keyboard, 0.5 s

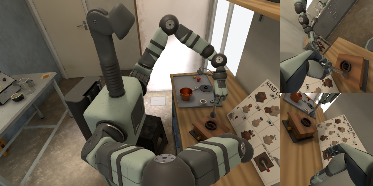R 300 606 326, 1 100 0, 77 -1 64, 81, tips 13 -10 103, 18 89 104, 3 90 105, -11 90 102. L 313 549 585, 0 100 0, 6 0 100, 0, tips 11 -30 104, 19 -48 106, 5 -39 103, -8 -36 47. Base. Camera 780, -7 61 79, 99 12 0

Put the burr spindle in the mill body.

L> a12 f8 s27 x1
